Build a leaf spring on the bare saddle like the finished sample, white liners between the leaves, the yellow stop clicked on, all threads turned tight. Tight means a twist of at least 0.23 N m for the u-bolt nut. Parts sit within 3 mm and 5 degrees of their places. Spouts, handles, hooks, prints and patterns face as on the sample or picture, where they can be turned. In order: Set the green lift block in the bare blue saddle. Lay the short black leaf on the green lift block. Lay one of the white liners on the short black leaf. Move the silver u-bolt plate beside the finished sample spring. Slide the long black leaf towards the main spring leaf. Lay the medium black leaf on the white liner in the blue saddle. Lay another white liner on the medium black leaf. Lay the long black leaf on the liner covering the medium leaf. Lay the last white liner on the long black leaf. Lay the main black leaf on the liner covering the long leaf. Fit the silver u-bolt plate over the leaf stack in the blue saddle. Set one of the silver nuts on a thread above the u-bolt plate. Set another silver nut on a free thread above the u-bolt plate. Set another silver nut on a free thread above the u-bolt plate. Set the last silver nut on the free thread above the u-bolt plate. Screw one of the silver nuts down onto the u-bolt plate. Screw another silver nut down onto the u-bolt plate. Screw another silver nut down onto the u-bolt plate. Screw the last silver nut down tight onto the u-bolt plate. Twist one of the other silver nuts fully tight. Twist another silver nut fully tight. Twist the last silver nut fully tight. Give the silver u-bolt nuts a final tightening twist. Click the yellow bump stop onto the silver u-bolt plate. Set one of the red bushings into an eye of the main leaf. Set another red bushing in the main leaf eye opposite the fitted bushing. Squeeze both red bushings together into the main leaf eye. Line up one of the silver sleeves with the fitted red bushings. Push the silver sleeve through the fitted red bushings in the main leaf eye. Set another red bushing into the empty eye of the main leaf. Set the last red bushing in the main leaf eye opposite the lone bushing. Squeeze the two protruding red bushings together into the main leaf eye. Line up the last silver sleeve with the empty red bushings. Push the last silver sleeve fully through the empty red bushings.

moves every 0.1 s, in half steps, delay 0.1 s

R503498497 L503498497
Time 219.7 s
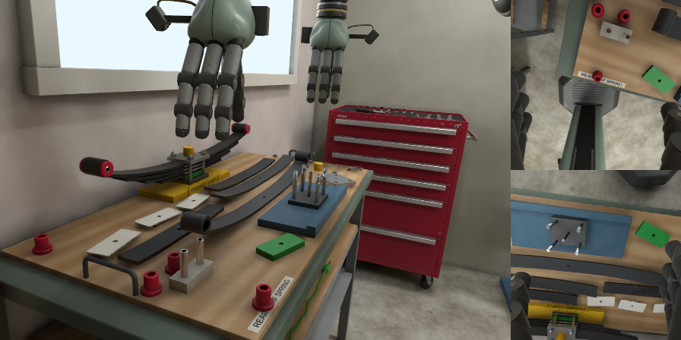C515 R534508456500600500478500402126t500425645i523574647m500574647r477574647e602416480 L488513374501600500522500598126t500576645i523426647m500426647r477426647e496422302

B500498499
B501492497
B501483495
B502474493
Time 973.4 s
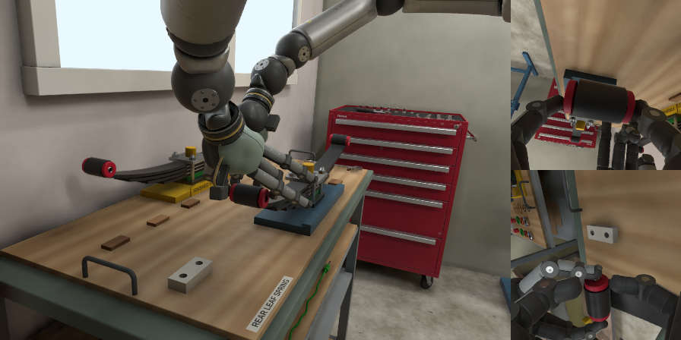C515 R486541418470570435530571563023t500478629i523595635m500520631r477602629e572451489 L498546405528577558406509533063t500543645i523400632m500462647r477397629e500462295

Lt500487498i500501500m500528493r500505504
Lt500474494i500504503m500542484r500506505
Lt500475495i500505504m500537487r500506505
Lt500496500i500496497m500496501r500496497
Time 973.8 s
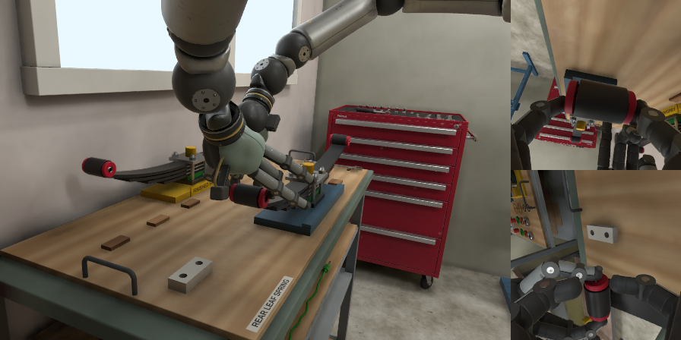C515 R486541418470570435530571563023t500478629i523595635m500520631r477602629e572451489 L498546405528577558406509533058t500542645i523407637m500467646r477403633e500462295

Lt500495500i500494495
Lt500494500m500496500
Lt500493500i500495496
Lt500497500i500495496m500497500
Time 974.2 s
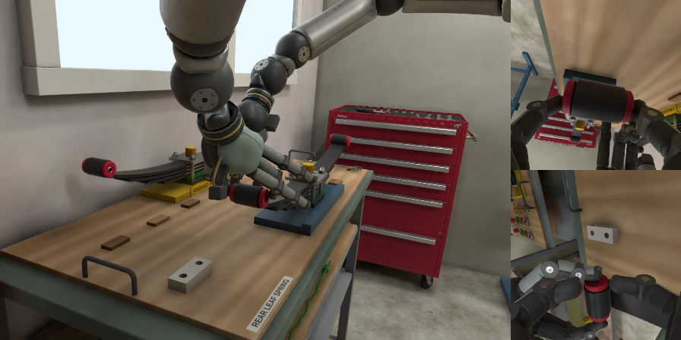C515 R486541418470570435530571563023t500478629i523595635m500520631r477602629e572451489 L497546405528577558406509533062t500541645i523400631m500461647r477397629e500462295

Lt500501500m500493500
Lt500506500m500491500
Lt500507500
Lt500507500
Lt500504500
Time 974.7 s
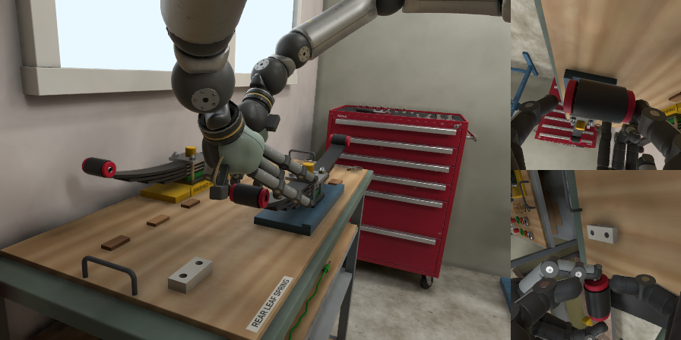C515 R486541418470570435530571563023t500478629i523595635m500520631r477602629e572451489 L498546405528577558406509533076t500546645i523398630m500453647r477397629e500462295

hold
hold
L503498501499502498500
Lt500498500m500502500
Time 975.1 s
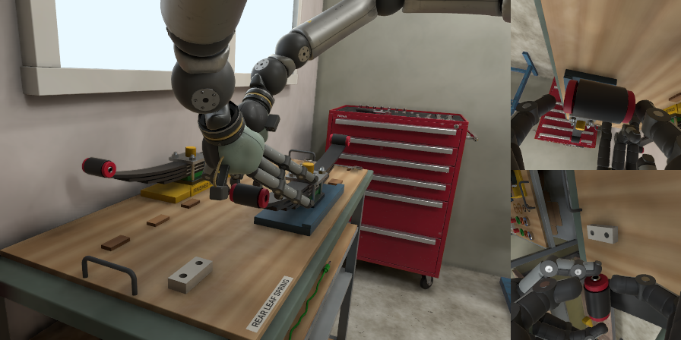C515 R486541418470570435530571563023t500478629i523595635m500520631r477602629e572451489 L498546405528577558406509533079t500549645i523398630m500453647r477397629e500462296

L502498499t500494500m500505500
Lt500491500m500509500
Lt500490500m500511500
Lt500497500m500505500
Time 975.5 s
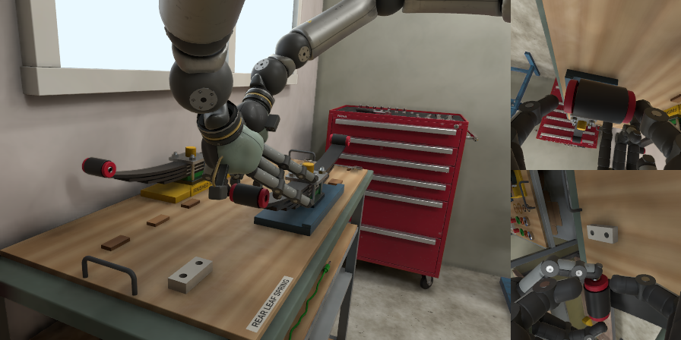C515 R486541418470570435530571563023t500478629i523595635m500520631r477602629e572451489 L498546405529577557406510534071t500545645i523398630m500457647r477397629e500461296

Lt500505500m500505500
Lt500496499m500506499r500501500
Lt500482497i500502502m500525494r500503502
Lt500467492i500505504m500543484r500505504
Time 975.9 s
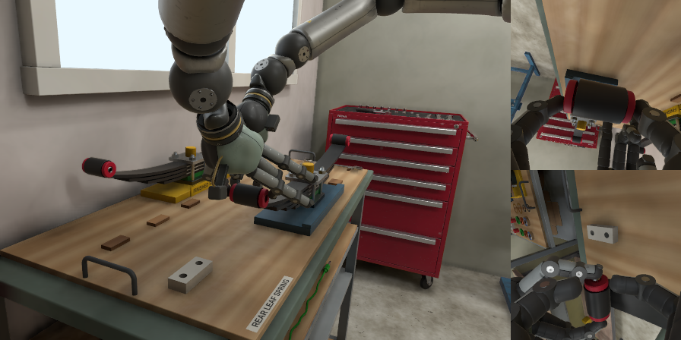C515 R486541418470570435530571563023t500478629i523595635m500520631r477602629e572451489 L498546405529577557406510534062t500544645i523398630m500465646r477399630e500461296

Lt500460487i500507506m500552474r500506505
Lt500464490i500507505m500548478r500506505
Lt500467491i500506505m500545481r500506505
Lt500471493i500507505m500539485r500507505
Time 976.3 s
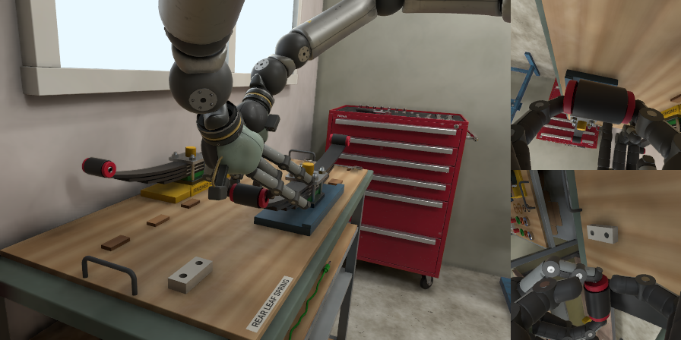C515 R486541418470570435530571563023t500478629i523595635m500520631r477602629e572451489 L498546405529577557406510534057t500540644i523406636m500466646r477405635e500462296

Lt500475495i500507504m500535488r500507504
Lt500477496i500505503m500532490r500507504
Lt500479497i500504503m500530492r500507504
Lt500480497i500506503m500528492r500507504
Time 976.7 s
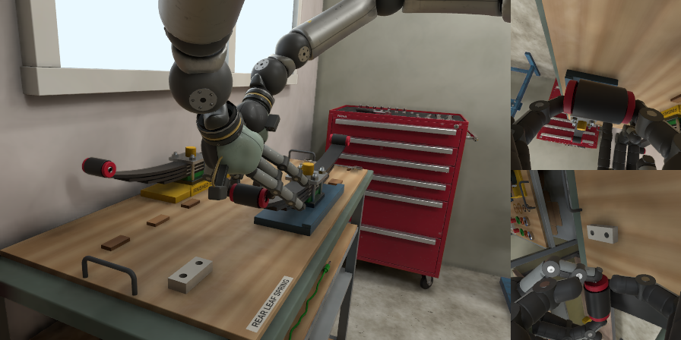C515 R486541418470570435530571563023t500478629i523595635m500520631r477602629e572451489 L498546405529577557406510534057t500541644i523413641m500466646r477413640e500461296

Lt500485498i500504502m500522495r500504502
Lt500495500i500500499m500508499r500499499
Lt500500499i500495497m500501500r500495497
Lt500501500i500496498m500499500
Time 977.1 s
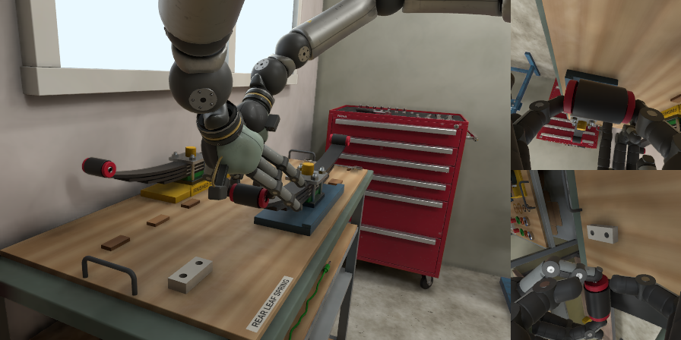C515 R486541418470570435530571563023t500478629i523595635m500520631r477602629e572451489 L498546405529577557406510534059t500542645i523416642m500465646r477417642e500461296

hold
Lt500501500
Lt500502500m500498500
Lt500506500i500495497m500491500r500495497
Lt500507500i500490493m500489500r500490494
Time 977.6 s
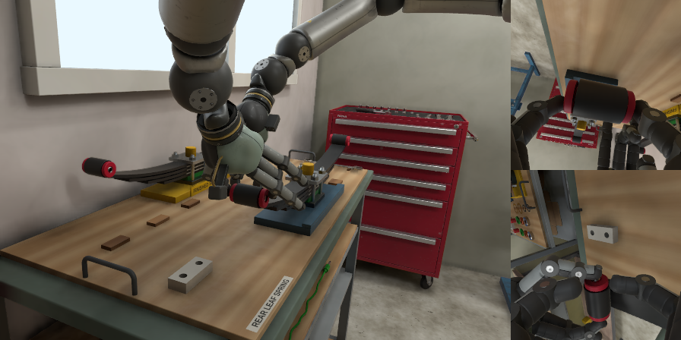C515 R486541418470570435530571563023t500478629i523595635m500520631r477602629e572451489 L498546405529577557406510534066t500545645i523411640m500461647r477412640e500461296

Lt500504500i500490493m500493500r500488492
Lt500501500i500493494r500491493
Lt500499500i500494494r500495495
Li500495496r500496497
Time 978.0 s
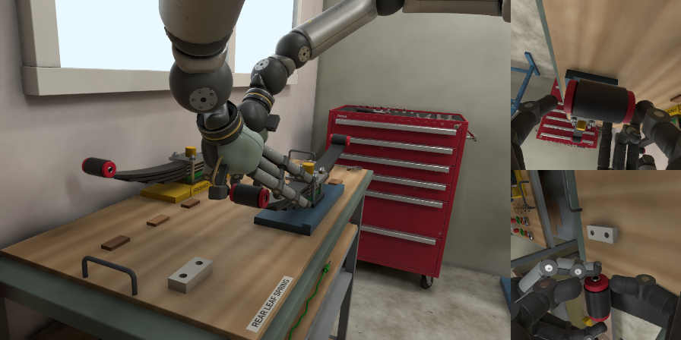C515 R486541418470570435530571563023t500478629i523595635m500520631r477602629e572451489 L498546405529577557406510534077t500549645i523402633m500455647r477402633e500461296

Lr500497498
Lt500499500i500498498r500496496
hold
Lr500497497
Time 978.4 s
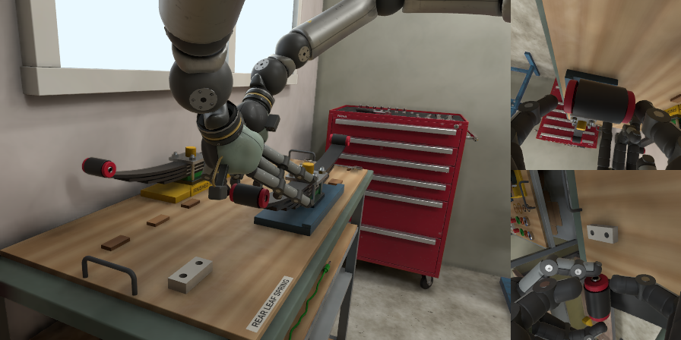C515 R486541418470570435530571563023t500478629i523595635m500520631r477602629e572451489 L498546405529577557406510534076t500548645i523398630m500455647r477400632e500461296

Li500499499
Lr500496496
Lt500499500m500502500r500497497
Lt500495500m500505500
Lt500492500m500509500r500497497
Lt500489500m500511500
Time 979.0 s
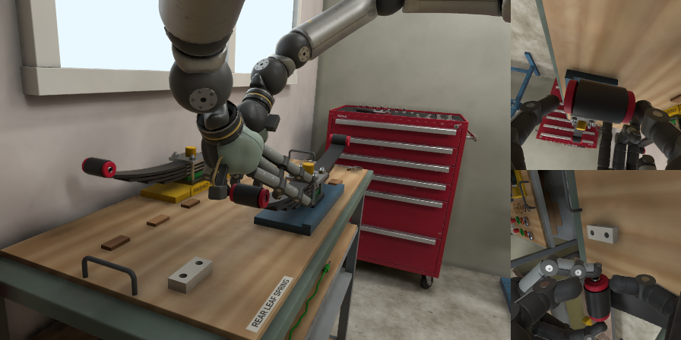C515 R486541418470570435530571563023t500478629i523595635m500520631r477602629e572451489 L498546405529577557406510534068t500544645i523397629m500459647r477401632e500461296

Lt500490500m500505500
Lt500501500m500505500
Lt500492499i500502502m500514498r500498498
Lt500478496i500503503m500534490r500500499
Lt500463489i500506505m500550477r500503502
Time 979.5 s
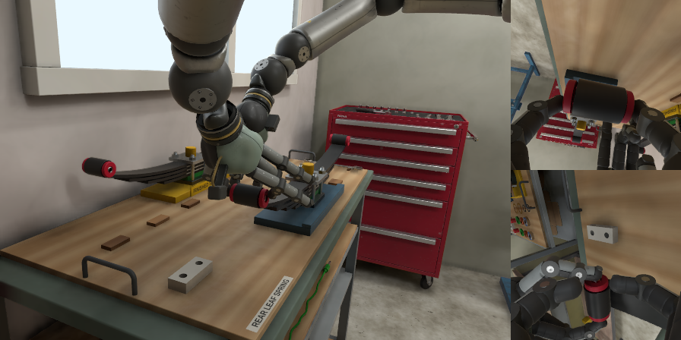C515 R486541418470570435530571563023t500478629i523595635m500520631r477602629e572451489 L498546405529577557406510534059t500542645i523398629m500465647r477402633e500461296

Lt500459487i500506505m500553473r500504503
Lt500462488i500506505m500550476r500504503
Lt500466490i500506505m500547479r500502502
Lt500469491i500507505m500544481r500501501
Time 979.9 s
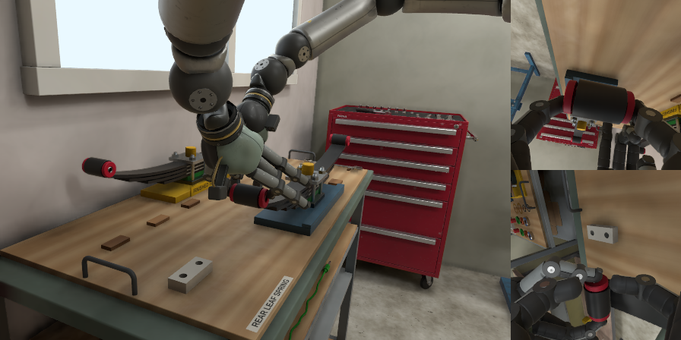C515 R486541418470570435530571563023t500478629i523595635m500520631r477602629e572451489 L498546405529577557406510534056t500539644i523405635m500466646r477410639e500461296

Lt500471492i500507504m500542483r500501500
Lt500472493i500507504m500540484
Lt500473493i500507504m500539485
Lt500474494i500507504m500538486
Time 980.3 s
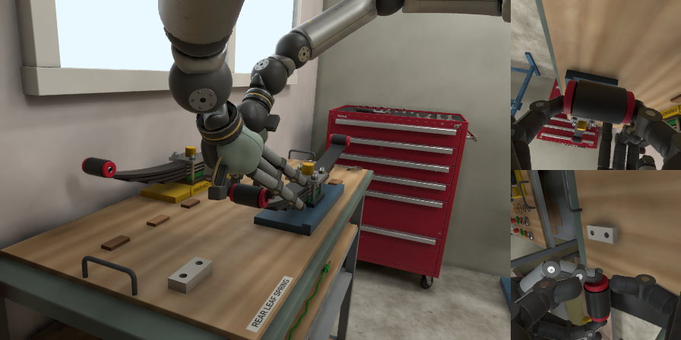C515 R486541418470570435530571563023t500478629i523595635m500520631r477602629e572451489 L498546405529577557406510534056t500539644i523413640m500466646r477414642e500461296

Li500507504
hold
Li500503501m500537486
hold
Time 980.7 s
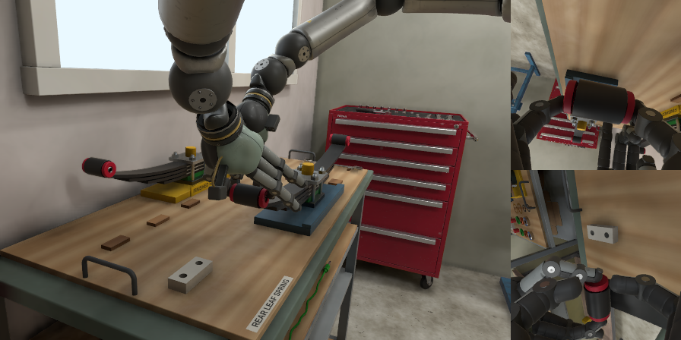C515 R486541418470570435530571563023t500478629i523595635m500520631r477602629e572451489 L498546405529577557406510534056t500539644i523421645m500466646r477416643e500461296

Lt500475494i500502500
Lr500495497
hold
Lt500474494
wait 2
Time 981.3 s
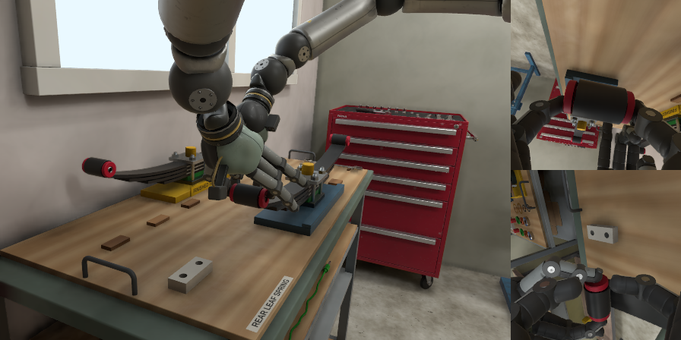C515 R486541418470570435530571563023t500478629i523595635m500520631r477602629e572451489 L498546405529577557406510534056t500539644i523423645m500466646r477411640e500461296

hold
hold
hold
hold
hold
hold
hold
Lt500475494
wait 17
Lt500487498m500520495
Lt500501500m500501500
Lm500499500
hold
Lt500500499
Lt500501500i500498499m500499500r500499499
Lt500504500i500495498m500495500r500498498
Lt500508501i500486493m500490500r500494496
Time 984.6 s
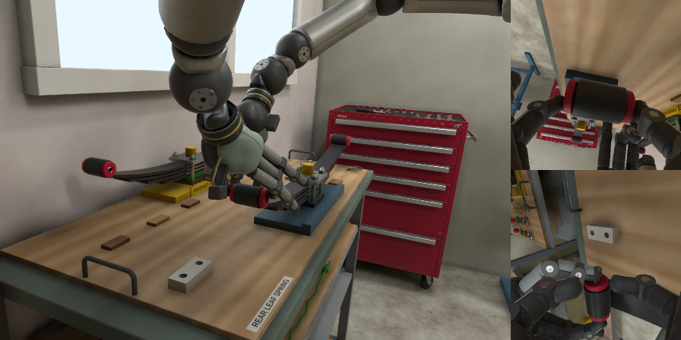C515 R486541418470570435530571563023t500478629i523595635m500520631r477602629e572451489 L498546405529577557406510534063t500543644i523421644m500462647r477413641e500461296

Li500485492m500492500r500487491
Lt500503500i500487492
Lt500499500i500488491m500499500r500494495
Li500491493r500494495
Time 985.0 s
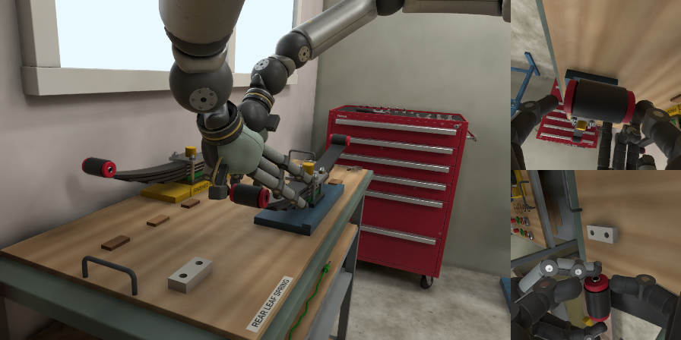C515 R486541418470570435530571563023t500478629i523595635m500520631r477602629e572451489 L498546405529577557406510534076t500548645i523405635m500455647r477402633e500461296

Li500493495
hold
Li500499499r500499499
hold
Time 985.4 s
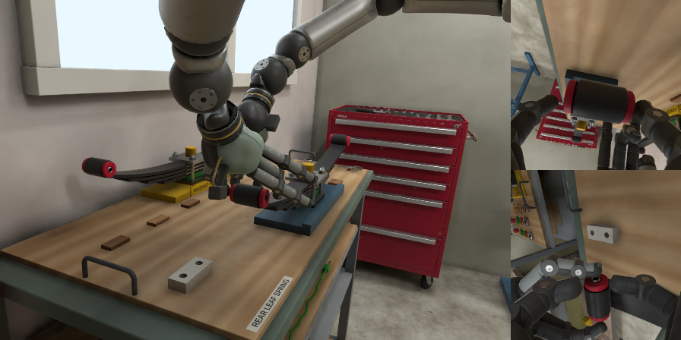C515 R486541418470570435530571563023t500478629i523595635m500520631r477602629e572451489 L498546405529577557406510534075t500547645i523399631m500455647r477398630e500461296

Li500498498
Li500497497
hold
Lt500497500i500498498m500504500
Lt500494500m500507500
Lt500491500m500510500
Lt500489500m500510500
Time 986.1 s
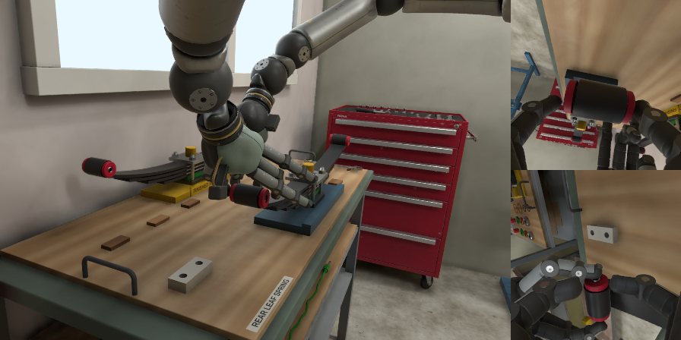C515 R486541418470570435530571563023t500478629i523595635m500520631r477602629e572451489 L498546405529577557406510534064t500543645i523400632m500461647r477398629e500461296

Lt500501500i500497497m500505500
Lt500499500m500501500
Lt500490499i500498498m500516497r500502502
Lt500475495i500501500m500535489r500505504
Lt500462488i500503503m500551476r500506505
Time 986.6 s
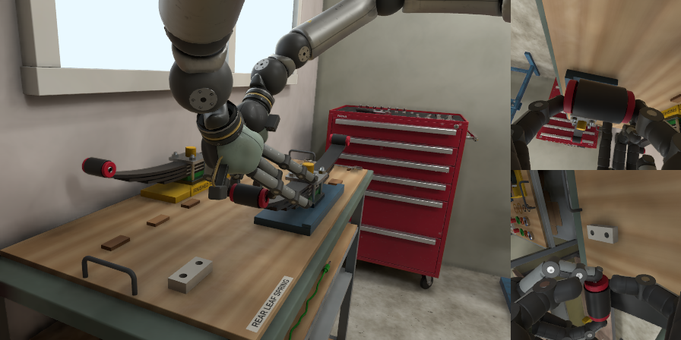C515 R486541418470570435530571563023t500478629i523595635m500520631r477602629e572451489 L498546405529577557406510534057t500540645i523402633m500466646r477399631e500461296

Lt500460486i500505504m500553472r500506505
Lt500459486i500505503m500554472r500506505
Lt500462487i500505503m500552474r500506505
Lt500468490i500505503m500546480r500507505
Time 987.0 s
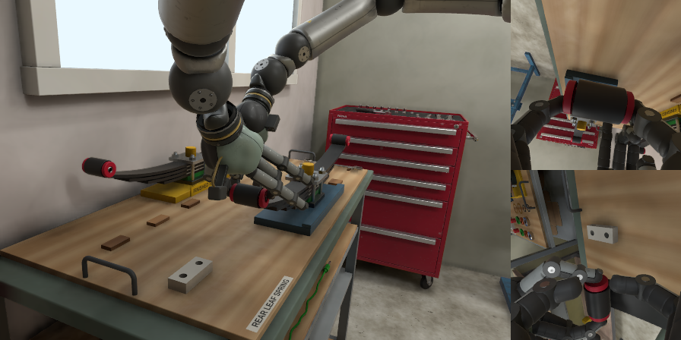C515 R486541418470570435530571563023t500478629i523595635m500520631r477602629e572451489 L498546405529577557406510534055t500538644i523409638m500466646r477407637e500462296

Lt500469491i500507504m500545481
Li500507504
Li500507504r500502501
Li500506503r500502501
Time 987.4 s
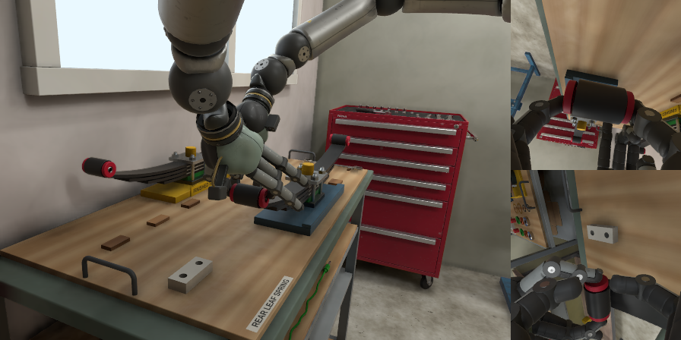C515 R486541418470570435530571563023t500478629i523595635m500520631r477602629e572451489 L498546405529577557406510534055t500538644i523416642m500466646r477412640e500461296

hold
Li500503501r500503502
Lt500484497i500501500m500525494r500501501
Lt500499500i500498499m500501500r500499500
Lt500501500m500499500
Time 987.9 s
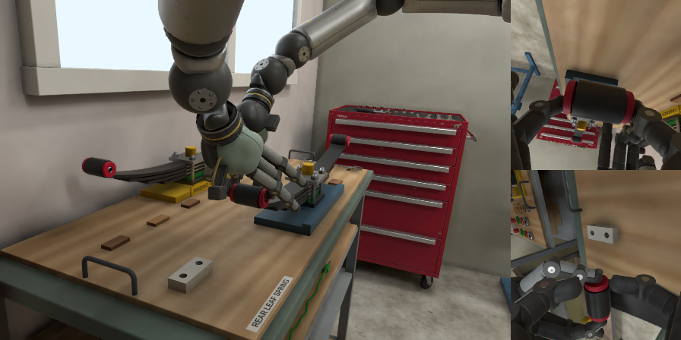C515 R486541418470570435530571563023t500478629i523595635m500520631r477602629e572451489 L498546405529577557406510534056t500539644i523421644m500465647r477413642e500461296

hold
Lt500500499r500498498
Lt500501500m500499500r500497498
Lt500504500i500498499m500496500r500496497
Lt500508500i500489494m500490500r500489492
Lt500507500i500486492m500492500r500491494
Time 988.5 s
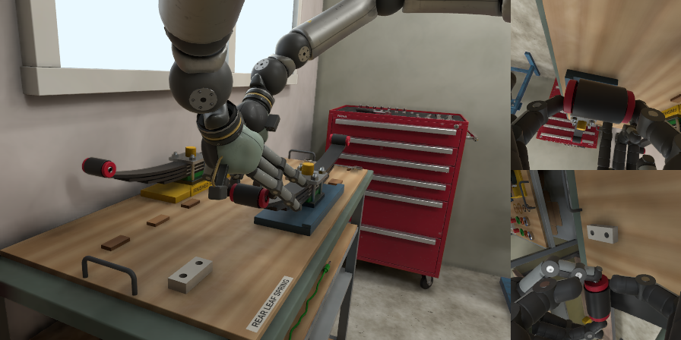C515 R486541418470570435530571563023t500478629i523595635m500520631r477602629e572451489 L498546405529577557406510534064t500543644i523418643m500461647r477413641e500461296

Lt500503500i500487491m500495500r500492494
Li500491493r500490491
Lr500492493
Lr500493494
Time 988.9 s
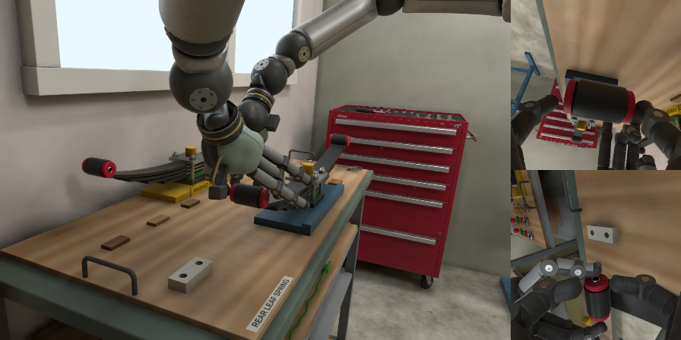C515 R486541418470570435530571563023t500478629i523595635m500520631r477602629e572451489 L498546405529577557406510534075t500548644i523405636m500455647r477403633e500461296

Li500496497
hold
Li500496497
Li500496496
